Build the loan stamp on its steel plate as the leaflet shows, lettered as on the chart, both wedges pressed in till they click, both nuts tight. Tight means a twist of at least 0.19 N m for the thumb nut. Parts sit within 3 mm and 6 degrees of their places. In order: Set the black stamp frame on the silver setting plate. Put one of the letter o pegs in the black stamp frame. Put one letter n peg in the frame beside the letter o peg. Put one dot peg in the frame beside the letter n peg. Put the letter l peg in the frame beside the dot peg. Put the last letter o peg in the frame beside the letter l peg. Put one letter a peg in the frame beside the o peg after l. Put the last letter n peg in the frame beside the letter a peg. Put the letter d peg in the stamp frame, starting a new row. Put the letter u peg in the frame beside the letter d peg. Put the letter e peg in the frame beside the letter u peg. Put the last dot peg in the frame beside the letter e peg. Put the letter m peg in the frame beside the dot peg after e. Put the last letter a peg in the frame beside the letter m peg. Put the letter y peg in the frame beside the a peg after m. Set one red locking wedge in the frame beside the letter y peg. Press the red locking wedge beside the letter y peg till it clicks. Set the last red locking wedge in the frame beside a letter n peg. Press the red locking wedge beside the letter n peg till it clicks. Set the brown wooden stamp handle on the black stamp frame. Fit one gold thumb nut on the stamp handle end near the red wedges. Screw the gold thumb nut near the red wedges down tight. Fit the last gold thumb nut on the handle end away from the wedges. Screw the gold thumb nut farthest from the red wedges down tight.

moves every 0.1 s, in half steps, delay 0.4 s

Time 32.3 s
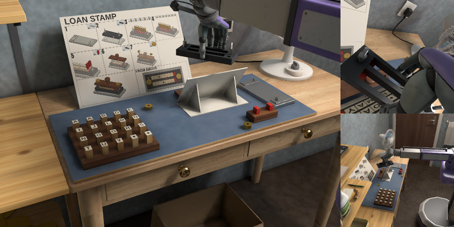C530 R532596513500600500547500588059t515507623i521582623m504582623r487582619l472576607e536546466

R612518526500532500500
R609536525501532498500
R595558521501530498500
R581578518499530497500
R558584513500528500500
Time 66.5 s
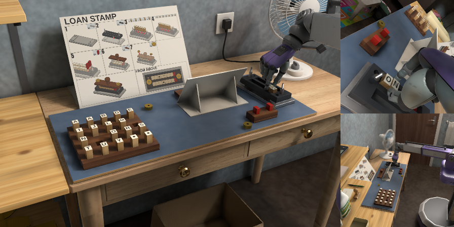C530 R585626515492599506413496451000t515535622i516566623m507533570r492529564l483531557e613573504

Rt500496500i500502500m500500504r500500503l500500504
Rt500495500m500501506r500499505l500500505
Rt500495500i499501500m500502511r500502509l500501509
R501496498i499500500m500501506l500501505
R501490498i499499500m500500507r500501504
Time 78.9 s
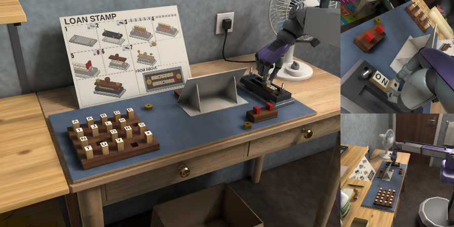C530 R582624519497600508413501451000t516535622i516562622m507533570r492529564l483531556e609570507

hold
hold
Rt501508498i500495499r500500499
Rt501500500i500501500r500500501l501500500
Rt500499500r499500500l499500500
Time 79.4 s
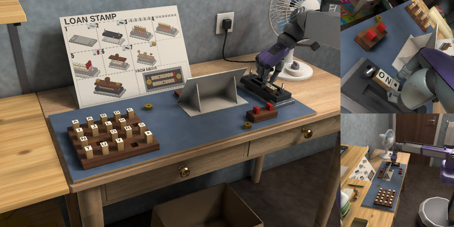C530 R582626519496600508413500451000t516535622i516562622m507533570r492529564l483531556e609572507

Rr500500499l499500500
Rt500500499i500501500r500500499l500500501
Rt500499499l501500500
Rt500495500i499505501m500500501r500500501l501500501
Rt500494500i499505500m500502505r500501507l500500506
Ri499503500m500501510r499501506l500500510
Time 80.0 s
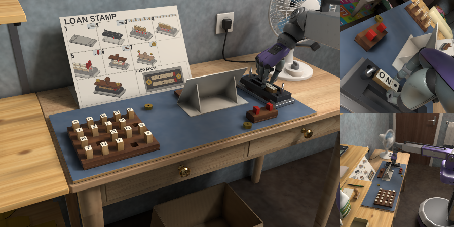C530 R582626519496600508413500451001t516533622i516564623m507533570r492529564l482531556e609572507

Rm500502512l500500506
R503496499m500501507r499501503l500500506
R503494499t499500500m500502504r500501503l500500505
R501490498m499501503r500501503
R501482498m499501503r500501503
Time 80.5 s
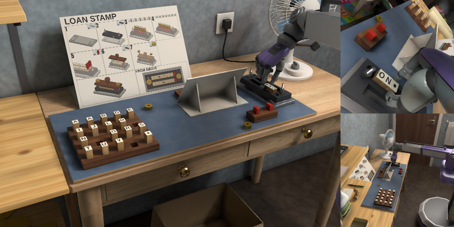C530 R582626519496600508413500451009t516527622i515569623m507534575r492529570l483531561e609572507

R488464487500506500500r500501503l500501502
R470444466500516500500m500501502l500501502
R448436442502526501500l500501502
R432446427502534501500l500501502
R422464421502538501500m500500501
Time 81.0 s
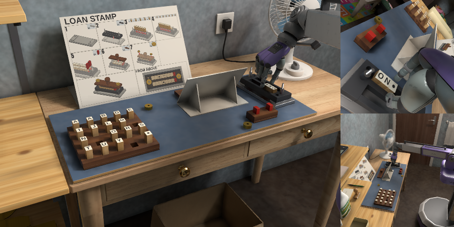C530 R582625518496600508413500451010t515527622i515568623m506536584r492531576l482531568e609571507

R418482419500538500500
R415492422502538501500
R410498423502538501500
R407504426502538501500
R406506429502536501500
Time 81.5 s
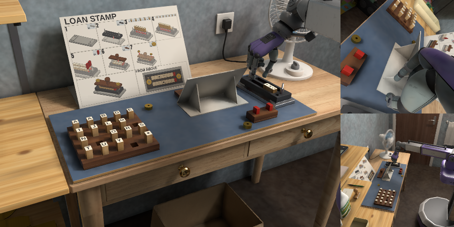C530 R569613505499600509404501472011t515527622i515568623m506536586r492532578l482532570e600560487

R404506433502538501500
R403506437502538501500
R399506440502538501500
R398506443502536501500
R398506448504536502500
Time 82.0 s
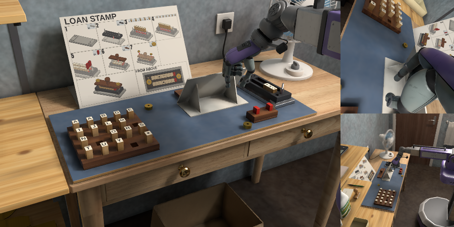C530 R544613485503599510400502508011t515527622i515568623m506536587r492532578l482532570e578559456

R395506451504538502500
R393504455501538503500
R390504458501538503500
R388506461502538501500
R389506464502538501500
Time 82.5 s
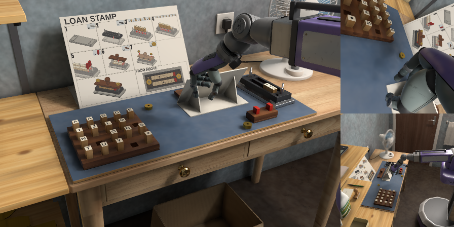C530 R522614472507599510407502536011t515527622i515568623m506536587r492532578l482532570e560561440

R390504468502538501500
R388504472502538501500
R387504476502538501500
R385506479502538501500
R396512484502534501500
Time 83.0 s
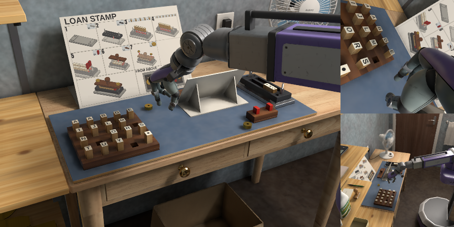C530 R494616462510599509424502565011t515527622i515568623m506536587r492532578l482532570e532562427

R412524488501530503500
R443526492501522503500
R476514497
R496502498
hold
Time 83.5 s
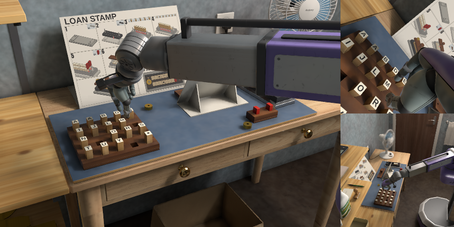C530 R466618456513599507448501585011t515527622i515568623m506536587r492532578l482532570e500565419

hold
hold
hold
hold
R504498502
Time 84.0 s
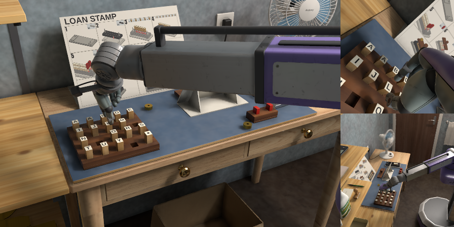C530 R458622455512599506457500590011t515527622i515568623m506536587r492532578l482532570e490568418

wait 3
R502508501
R502520501
R502526501
R502524501501500498500
R502516501
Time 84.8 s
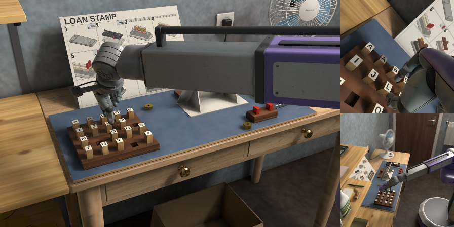C530 R459622455512599506457500590011t515527622i515568623m506536587r492532578l482532570e491568418

hold
hold
hold
Rt500503500i500499500
Rt500504500i500497500
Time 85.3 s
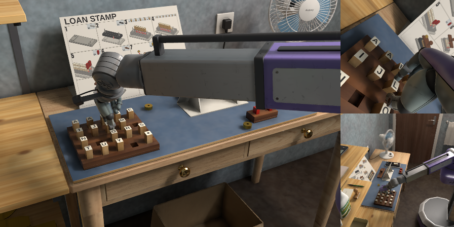C530 R458628456513599506457500590011t515527622i515568623m506536587r492532578l482532570e490573418

hold
Rt500504501i500496500
Ri501496499
Rt500504500i501495499
Rt500505500i500499500
Rt501504498i500501500r500499499
Rt501508496i500495499m500499497r500499497l501500498
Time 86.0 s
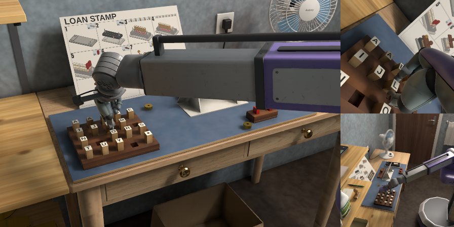C530 R459628456513599506457500590003t515532622i516564622m506536587r492532578l482532570e490573418

Rt502511495i502488497m500498496r500499496l502499496
Rt501510496i502487497m500498496r500499496
Rm500498496r500499496l502499496
Rm501498496r500499496l501499496
Rm501499496r500499496l501499496
